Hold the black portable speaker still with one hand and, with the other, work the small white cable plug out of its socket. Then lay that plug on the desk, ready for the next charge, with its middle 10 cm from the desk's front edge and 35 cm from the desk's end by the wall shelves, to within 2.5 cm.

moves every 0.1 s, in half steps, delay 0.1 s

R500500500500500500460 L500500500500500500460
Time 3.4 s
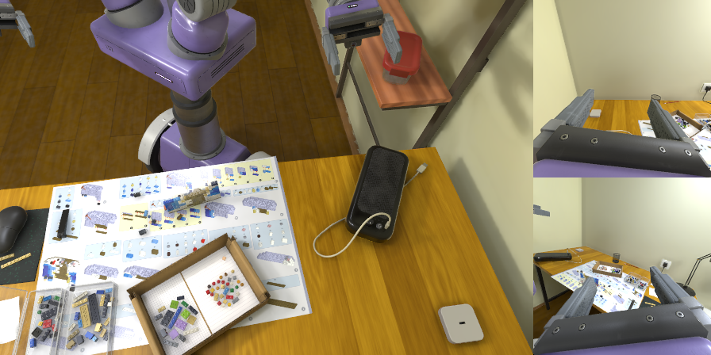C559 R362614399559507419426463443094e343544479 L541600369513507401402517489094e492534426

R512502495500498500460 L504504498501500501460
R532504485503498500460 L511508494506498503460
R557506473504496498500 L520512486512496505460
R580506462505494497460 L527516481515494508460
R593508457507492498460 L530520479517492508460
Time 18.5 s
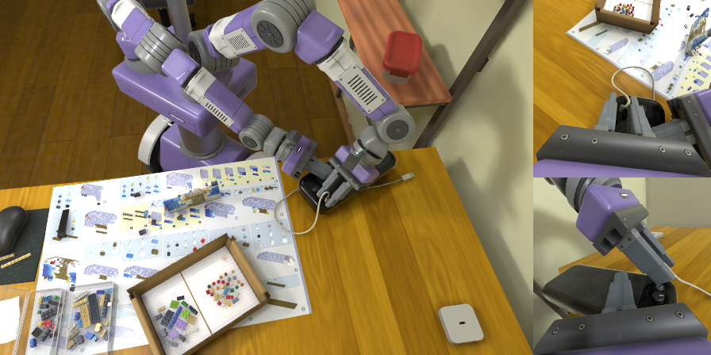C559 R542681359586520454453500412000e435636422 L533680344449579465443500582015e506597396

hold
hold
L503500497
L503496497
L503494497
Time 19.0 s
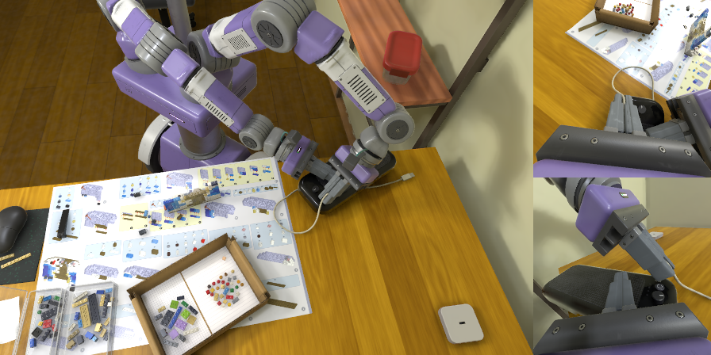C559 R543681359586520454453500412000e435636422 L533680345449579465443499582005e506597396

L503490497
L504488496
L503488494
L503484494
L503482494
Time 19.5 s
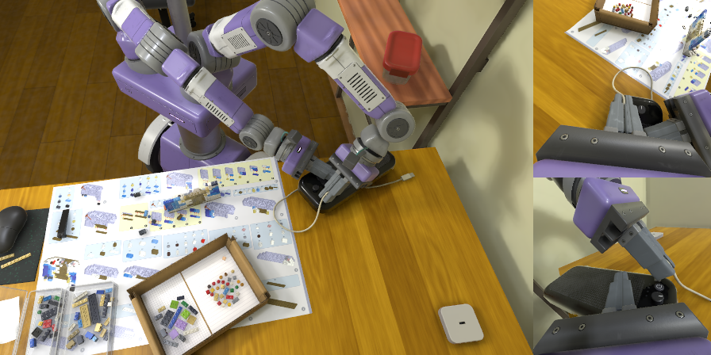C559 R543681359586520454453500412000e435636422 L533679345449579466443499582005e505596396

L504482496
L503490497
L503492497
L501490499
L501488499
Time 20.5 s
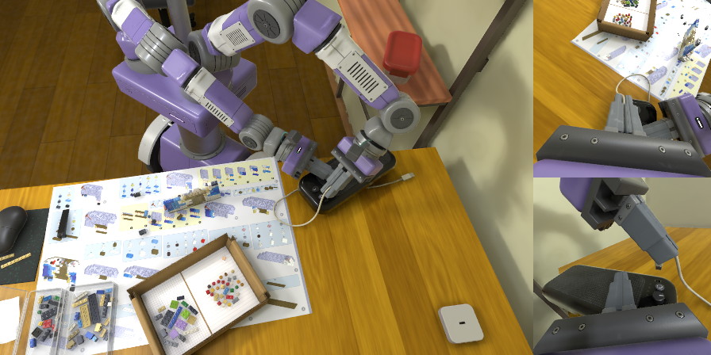C559 R543681359586520454453500412000e435636422 L533673344450579465443500582005e504594398

R493490507503500505500
R478456513501500501500
R456424517499500499500 L500498503
R427434510499500499500 L495498517503502497500
R411458498 L492502536505506491500
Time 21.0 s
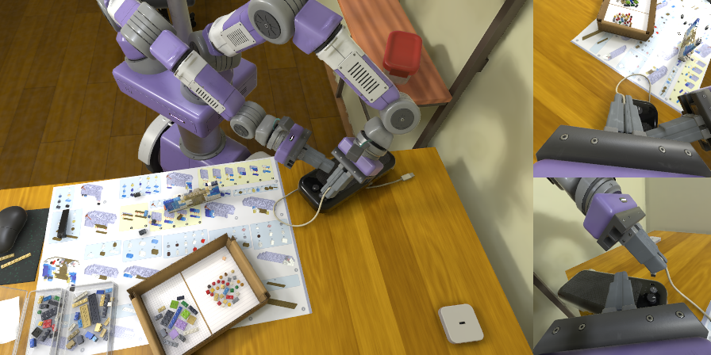C559 R536670362586520454453499412000e430624422 L533673345450579465443500582005e504594398

R404474481e410460478 L486504557508508485500
R403478470 L483504573510510482500
R403482461 L480506579512512481500
R410486457 L480508579512512481500
R421490459 L483516579512510481500
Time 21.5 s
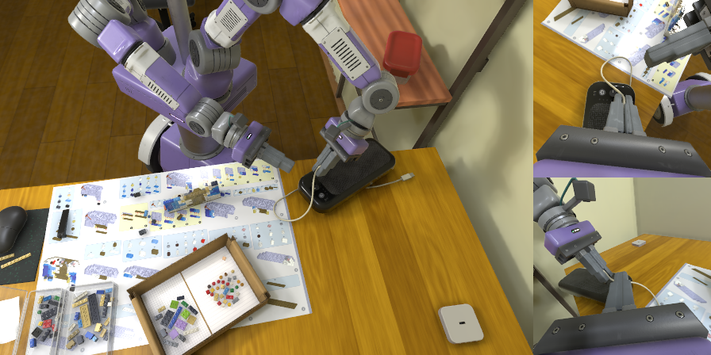C559 R508664354586520454453500412000e403614417 L528674364461589477451501587005e497582410

R436492464 L483528573513510482500
R453494471 L489548552509508487500
R466496481 L497560527505504491500
R484498491 L506556505503502497500
L511542488
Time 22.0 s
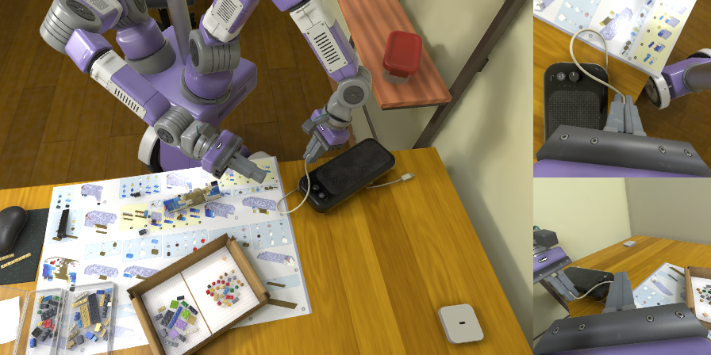C559 R496662348586521454453500412000e392616414 L526686376469594485456500590005e496581412

L513522477
L514508469
L519500458
R501502499 L523500448
L529502443
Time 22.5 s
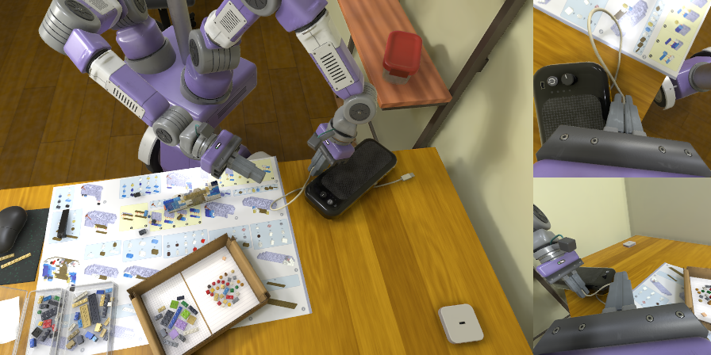C559 R496662348586520454453500412000e392616414 L530689367469594485456499590005e499586404

L535502443
L541502445
L545502447
L547502453
L543502461
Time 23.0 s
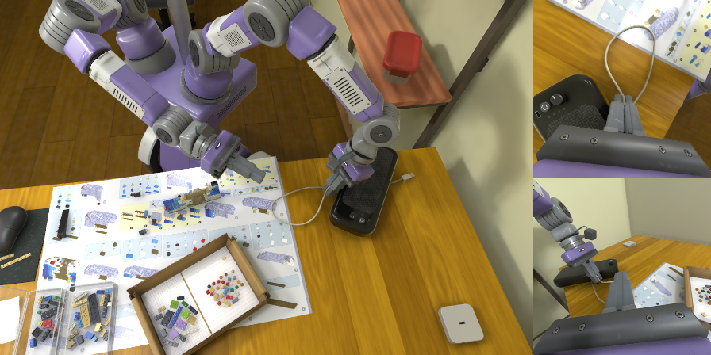C559 R496662348586520454453500412000e392616414 L539689354468594486456499590005e502594396

L538502470
L529500480500500497500
L510498501504500493500
L491494522506498487500
L477488541509498481500
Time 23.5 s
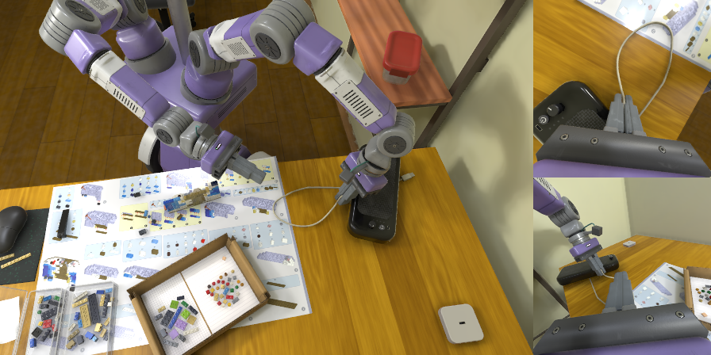C559 R496662348586521454453500412000e392616414 L545689350472595487456499590005e505600392

L469490550510500477500
L467502543512502478500
L468516530512500481500
L473528516508500488500
L478532504504500493500
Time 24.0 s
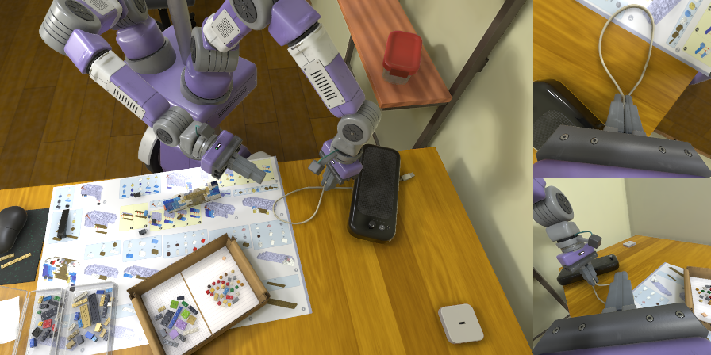C559 R496662348586520454453500412000e392616414 L536690360490599495456500590005e495587400

L486530498
L489526498501500499505
L494520497501500501505
hold
hold
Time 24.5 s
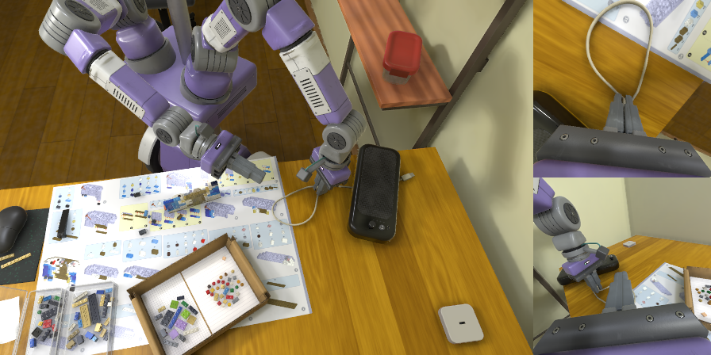C559 R496662348586520454453500412000e392616414 L533694359492600497456500590005e494588398

hold
hold
hold
R500500500500500500540 L503504500500500500540
R500500500500500500540 L503504500500500500540
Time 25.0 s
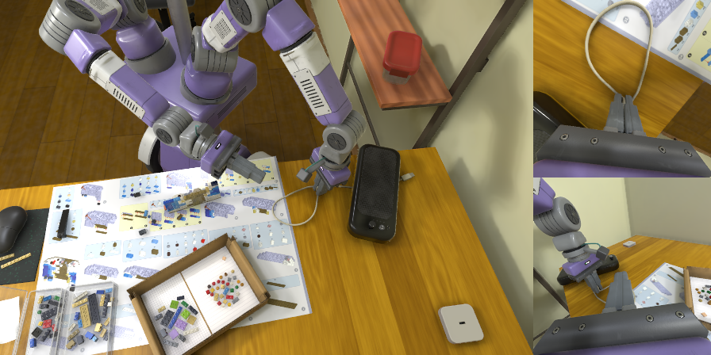C559 R496662348586520454453500412000e392616414 L533695359492600497456500590011e494588398

R500500500500500500540 L499500499501500501532
R500500500500500500540 L497498500
R500500500500500500536 L500482500
R500500500 L504462501499500501500
L501436501496500507500
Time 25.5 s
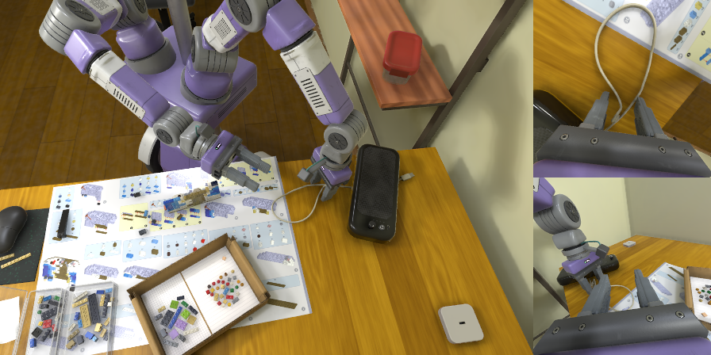C559 R496662348587520454453500412049e392616414 L533692359492600497456499590045e494588398

L500422500492500512500
L501424499492500515500
L500436500492500517500
L499454499492500515500
L499468499495500512500
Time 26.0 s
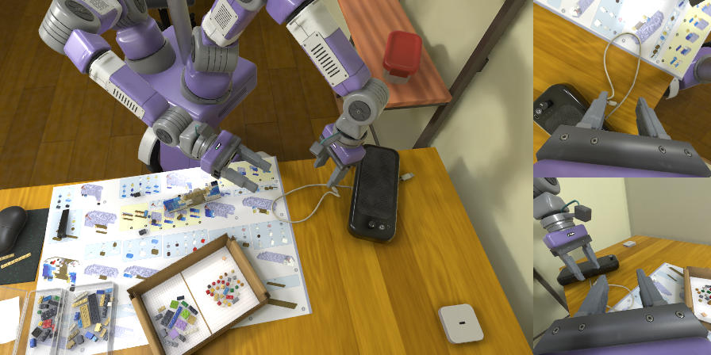C559 R496662348586520454453500412050e392616414 L534674359480598491456500590050e494583406

L499482499497500506500
hold
hold
hold
hold
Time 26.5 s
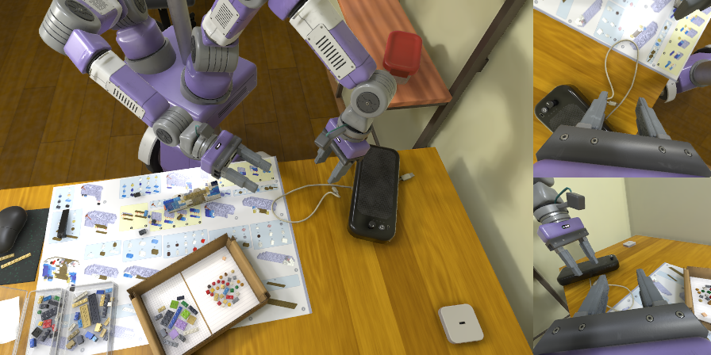C559 R496662348587520454453500412050e392616414 L533671359477597489456500590050e494582408

L500500500
L499498501
hold
L499500501
hold
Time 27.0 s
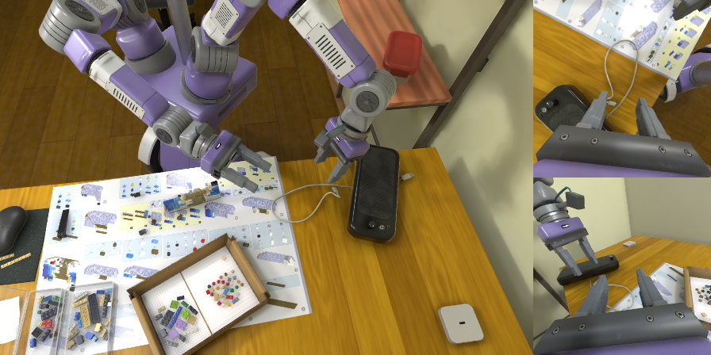C559 R496662348586520454453500412050e392616414 L533671359477597489456500590050e494582408

hold
L501512493499494501496
L504526487499486501500
L506542481500478500500
L506552476500474500500
L504558477500476500500
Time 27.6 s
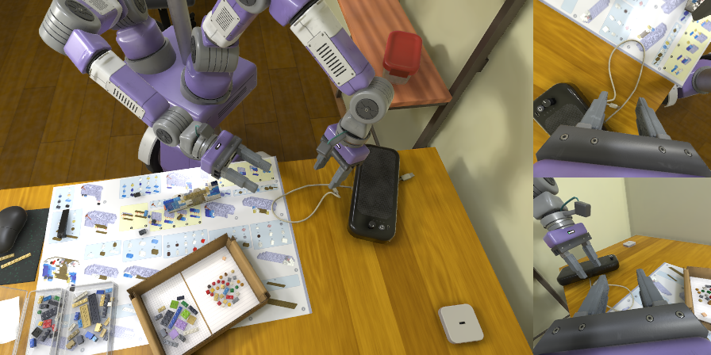C559 R496662348586520454453500412050e392616414 L534676357478596486448500585050e495584405

L503560481500480500496
L502552489500488500500
L500544494500494500496
L499532499
L499522499499500499496
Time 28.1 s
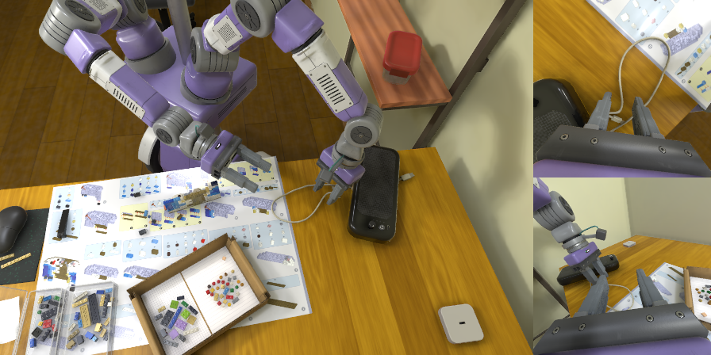C559 R496662348586520454453500412050e392616414 L534690352479596484436499576038e497590397

L500512500
L500504500500500500496
hold
hold
hold
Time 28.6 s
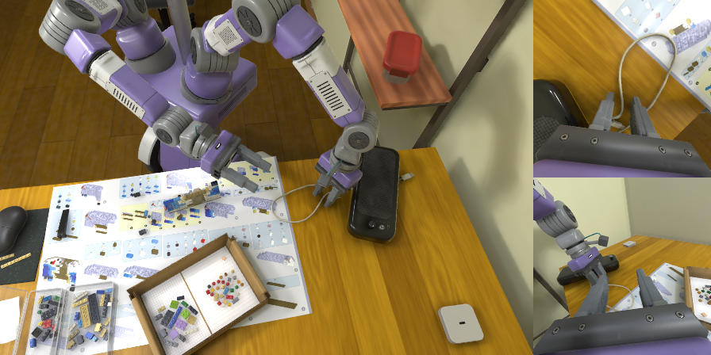C559 R496662348586520454453500412050e392616414 L534693352480596483435500576030e497591396

hold
hold
L500498500
hold
hold
hold
L500500500500500500496
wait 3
L500500500500500500496
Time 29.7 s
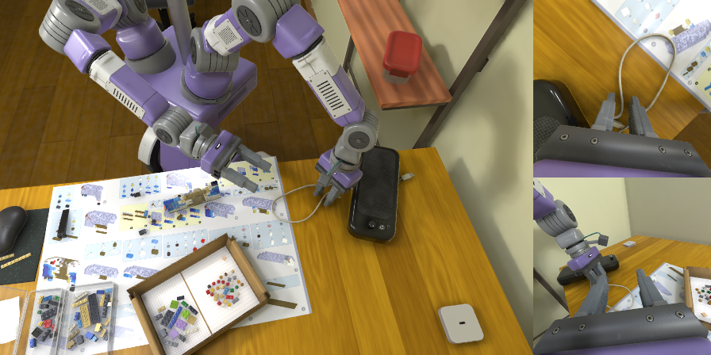C559 R496662348586520454453500412050e392616414 L534693352480596483435500576026e497591396

hold
L500500500500500500496
hold
L500500500500500500496
hold
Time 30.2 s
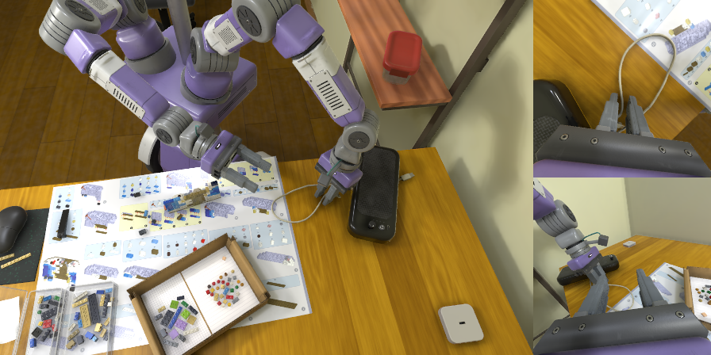C559 R496662348586520454453500412050e392616414 L534693352480596483435500576014e497591396

L500500500500500500496
hold
L500500500500500500497
hold
L500500500500500500497
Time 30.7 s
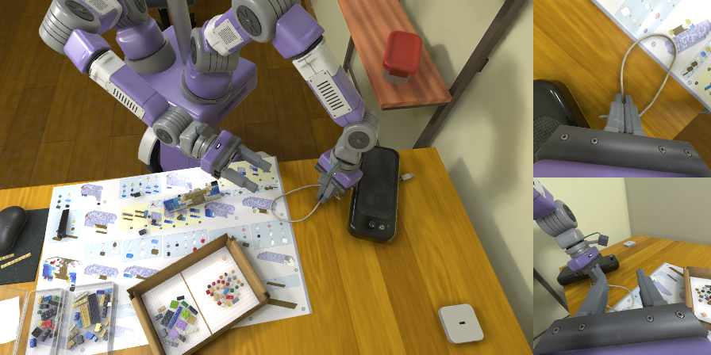C559 R496662348586520454453500412050e392616414 L534693352480596483435500576005e497591396

hold
hold
hold
hold
L500500500500500500505
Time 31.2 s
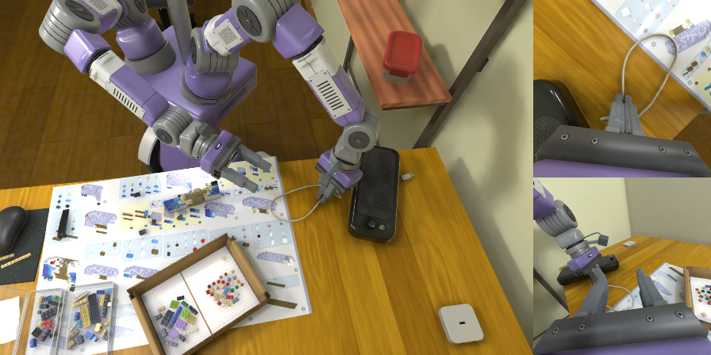C559 R496662348586520454453500412050e392616414 L534693352480596483435500576003e497591396

hold
hold
hold
hold
L493500499
L486500498
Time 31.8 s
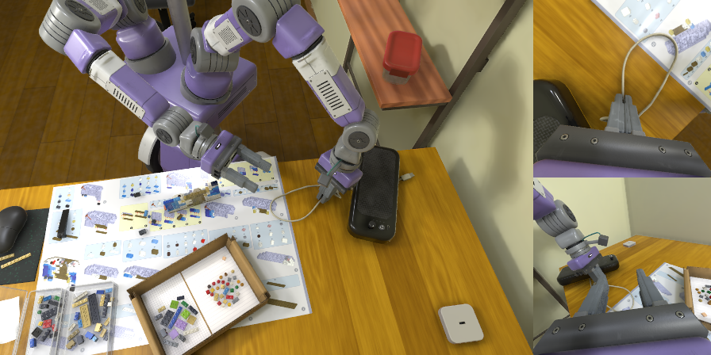C559 R496662348586520454453500412050e392616414 L534693352480596483435500576003e497591396

L480500498
L477500501
L476500500
L479500500
L483500498
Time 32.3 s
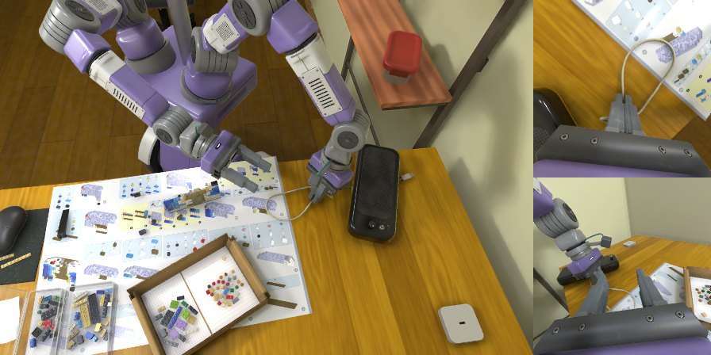C559 R496662348587520454453500412050e392616414 L529693352480596483436500576003e495589397

L487500499
L493500499
hold
hold
L500500500500500500538
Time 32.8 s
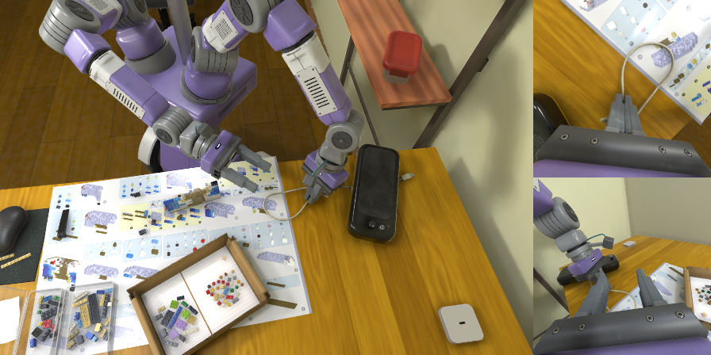C559 R496662348586520454453500412050e392616414 L526693352480596483435500576003e494588398

hold
hold
hold
hold
hold
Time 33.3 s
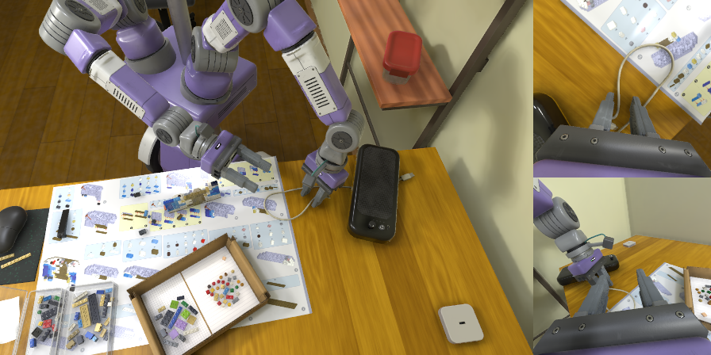C559 R496662348586520454453500412050e392616414 L526693352480596483435500576037e494588398

hold
hold
L500498500
L500486500
L500470500
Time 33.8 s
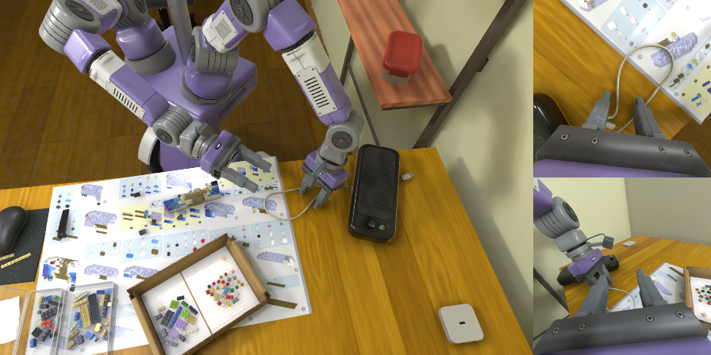C559 R496662348586520454453500412050e392616414 L526693352480596483435500576041e494588398

R500500500 L503452503499500501500
L506440503497500503500
L509434502495500506500
L512434505493500507500
L513442506492500509500
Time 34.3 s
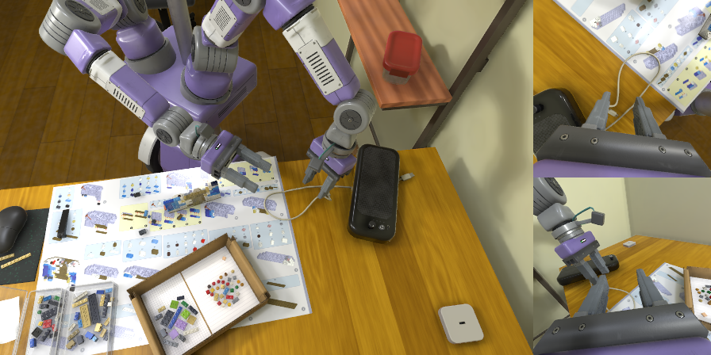C559 R496662348587520454453500412050e392616414 L528678352477595480436500576041e493583405

L512454505493500507500
L507466504495500506500
L506476503
L503488503
L500496500499500501500
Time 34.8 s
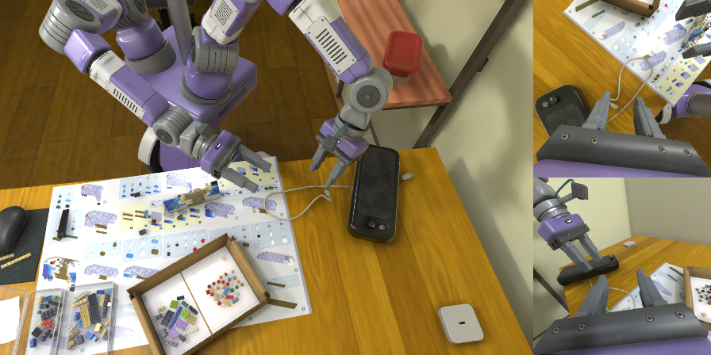C559 R496662348587520454453500412050e392616414 L530668354472593476435501576041e494581410

hold
hold
L524502506503502497496
L552502514504504496500
L581504524507504493500
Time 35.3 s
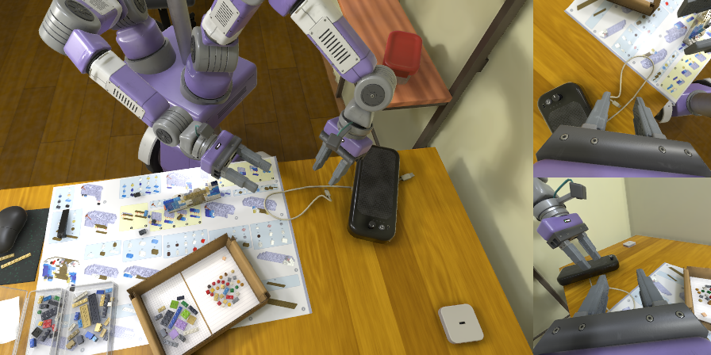C559 R496662348586520454453500412050e392616414 L535668355473594477436501577037e495583407

L599506530508506491496
L611508532509506490500
L614510532509506490496
L614512532508506488500
L612516531508508488500
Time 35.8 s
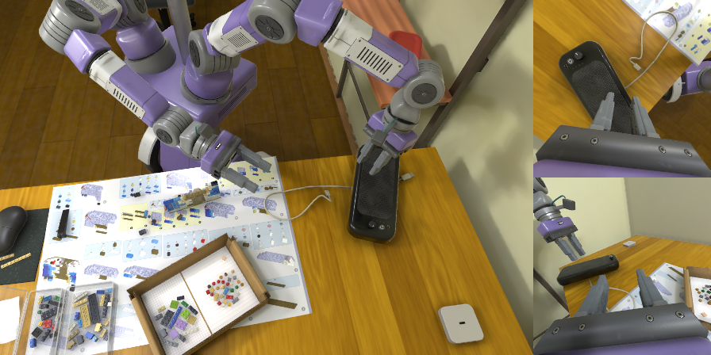C559 R496662348586520454453500412050e392616414 L561670363480597485440500580029e503593398

L611520529509508487500
L609524528509506487500
L596524524509506487500
L580522518506506487500
L559518509504504490500
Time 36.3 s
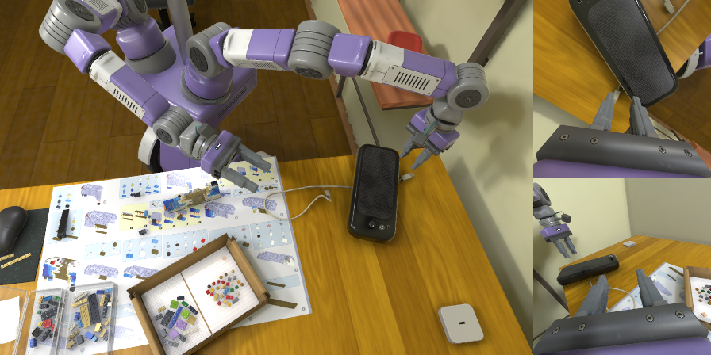C559 R496662348586520454453500412050e392616414 L591676370491599495446499584029e525620398

L541514508503502494500
L523508504
L507502501
hold
hold
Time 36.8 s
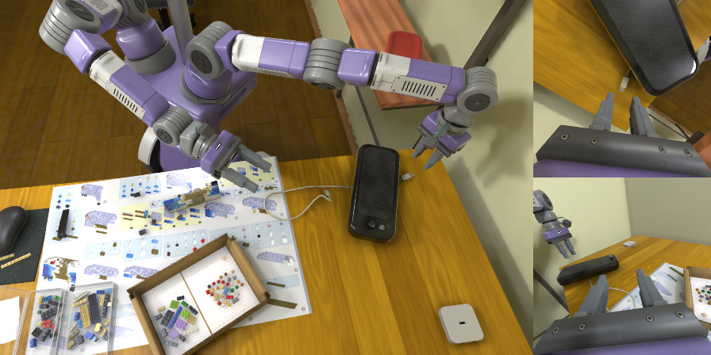C559 R496662348586520454453500412050e392616414 L596678372493600496447499585029e531629402

L501512499503502497497
L499528499501504496500
L497544497501506496500
L499554499503506494500
L499554499
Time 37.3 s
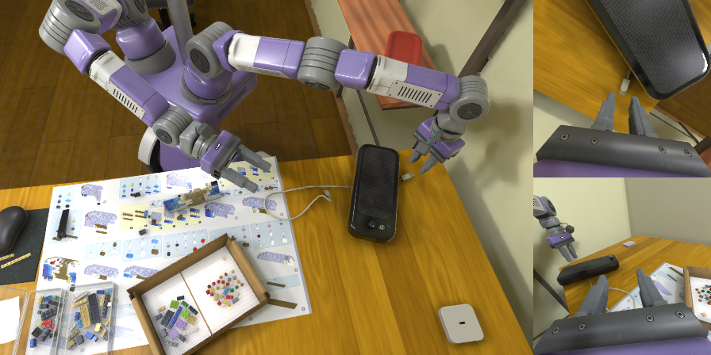C559 R496662348586520454453500412050e392616414 L596687371496600498450500587026e527626397

L496544499500502497500
L497534500
L497524500
L500512500
hold
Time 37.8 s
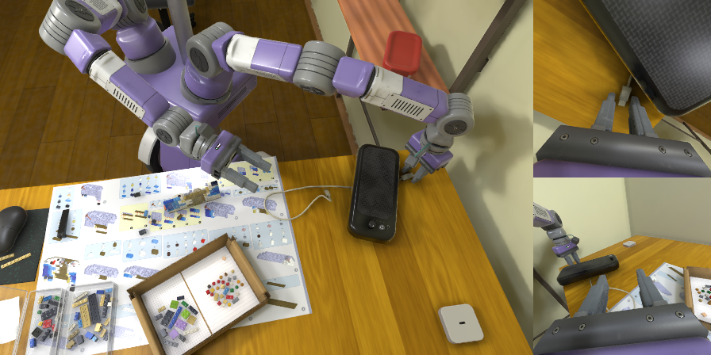C559 R496662348586520454453500412050e392616414 L595695371498600498451501587026e526626395

L500500500
hold
hold
hold
L500500500500500500473
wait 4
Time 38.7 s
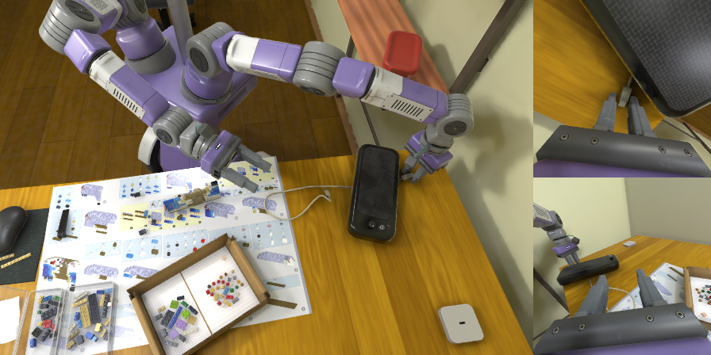C559 R496662348586520454453500412050e392616414 L595695371498600498451501587016e526626395

hold
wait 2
L506500505
L512500511
L515500513
L515500511501500499500
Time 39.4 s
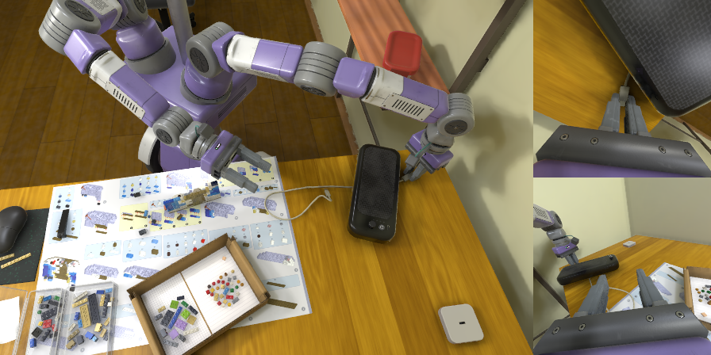C559 R496662348587520454453500412050e392616414 L596695372497600498451500587014e527627396

hold
hold
hold
L503500503500500500512
hold
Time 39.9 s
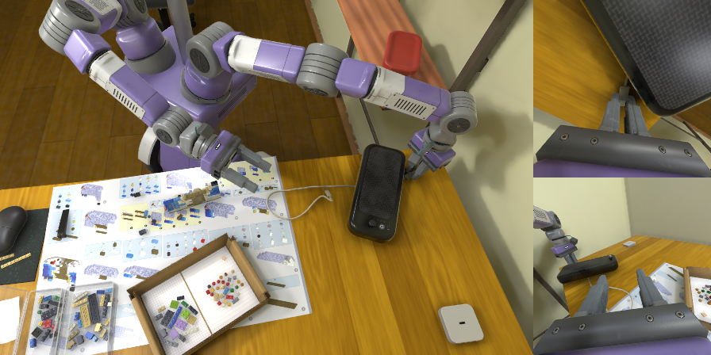C559 R496662348587520454453500412050e392616414 L597695373497600498451500587014e528629397

hold
hold
hold
hold
hold
hold
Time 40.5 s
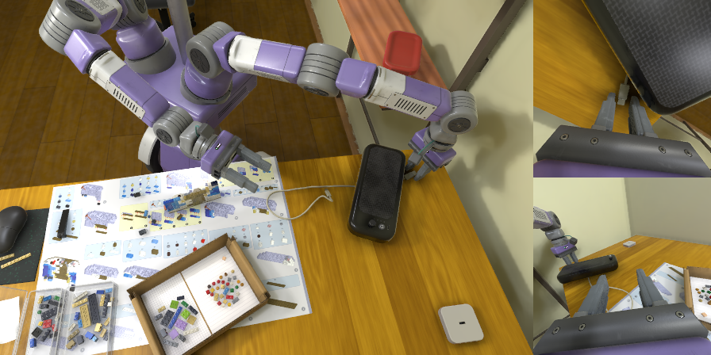C559 R496662348586520454453500412050e392616414 L598695373497600498451500587026e528629397

L500488500
L501470499
L501448499
L497428500500498500500
L486416501499496501500
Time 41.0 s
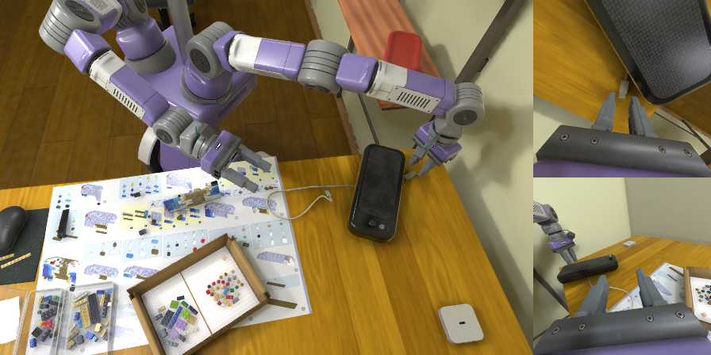C559 R496662348586520454453500412050e392616414 L598685373498600498451500587026e528626399

L469418502499494504500
L456432501497490506500
L451448501496490507500
L456464504496490507500
L466476505497492506500
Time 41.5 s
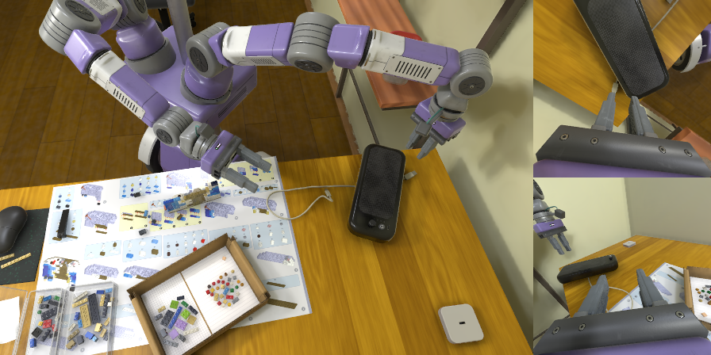C559 R496662348587520454453500412050e392616414 L588669374494600495445500583026e522612398

L479486503
L490494499
hold
hold
hold
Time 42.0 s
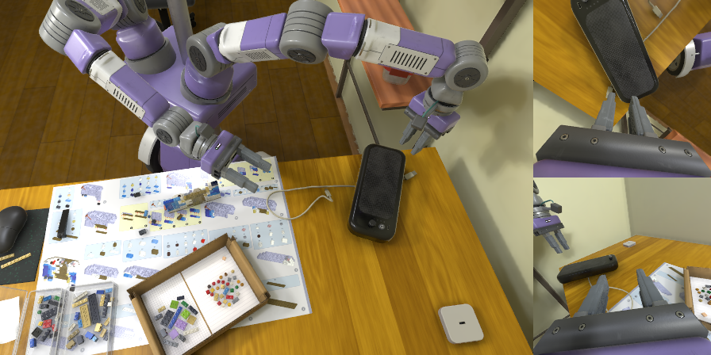C559 R496662348586520454453500412050e392616414 L585666374492600494442500582026e517607398

hold
hold
hold
hold
hold
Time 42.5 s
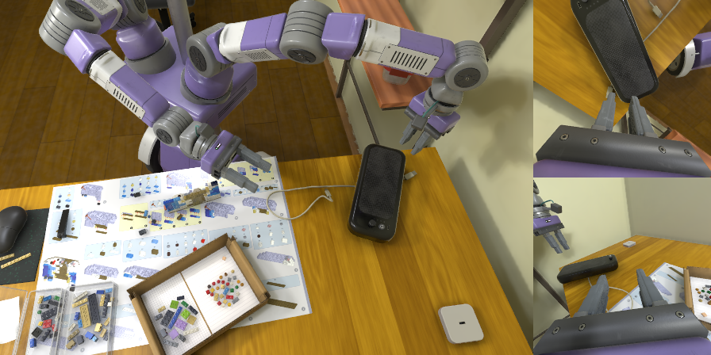C559 R496662348586520454453500412050e392616414 L585666374492600494443500582026e518607398

hold
hold
hold
hold
hold
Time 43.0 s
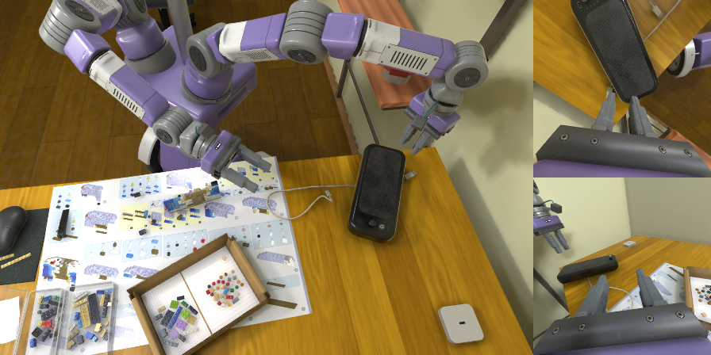C559 R496662348586520454453500412050e392616414 L585666374492600494443500582026e518607398

done
